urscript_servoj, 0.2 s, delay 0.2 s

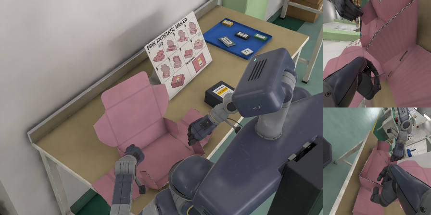R joints 78 56 -104 115 71 -55 -58, 394 -142 79, 34 -2 -94, 6 100 0, 10, tips 18 29 106, 18 64 108, 6 43 75, -10 40 66, -21 39 59. L joints 66 51 -105 100 51 -32 -59, 513 126 52, 66 7 -75, -11 99 0, 0, tips 16 -38 106, 19 -52 108, 7 -46 61, -10 -43 56, -22 -42 51. Torso joints 594. Base. Camera -273 619 1241, 55 -47 -69, -64 -76 1
servoj([1.3554, 0.9719, -1.8150, 2.0062, 1.2397, -0.9648, -1.0095]) # right
rq_move(229) # right
set_thumb([0.018, 0.029, 0.106]) # right
set_index([0.018, 0.064, 0.108]) # right
set_middle([0.006, 0.043, 0.075]) # right
set_ring([-0.010, 0.040, 0.066]) # right
set_little([-0.021, 0.039, 0.059]) # right
servoj([1.1557, 0.8890, -1.8304, 1.7436, 0.8938, -0.5501, -1.0262]) # left
rq_move(255) # left
set_thumb([0.016, -0.038, 0.106]) # left
set_index([0.019, -0.052, 0.108]) # left
set_middle([0.007, -0.046, 0.061]) # left
set_ring([-0.010, -0.043, 0.056]) # left
set_little([-0.022, -0.042, 0.051]) # left
set_torso([0.594])
set_base([0.000, 0.000, 0.0000])

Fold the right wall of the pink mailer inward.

servoj([1.3564, 0.9489, -1.8442, 1.9701, 1.2268, -0.9394, -1.0436]) # right
rq_move(248) # right
set_thumb([0.017, 0.033, 0.106]) # right
set_index([0.019, 0.056, 0.108]) # right
set_ring([-0.010, 0.040, 0.067]) # right
servoj([1.1522, 0.8879, -1.8338, 1.7288, 0.8993, -0.5523, -1.0267]) # left
set_thumb([0.022, -0.061, 0.090]) # left
set_index([0.024, -0.030, 0.089]) # left
set_middle([0.007, -0.044, 0.064]) # left
set_little([-0.022, -0.041, 0.051]) # left
set_base([0.000, 0.000, 0.0004])
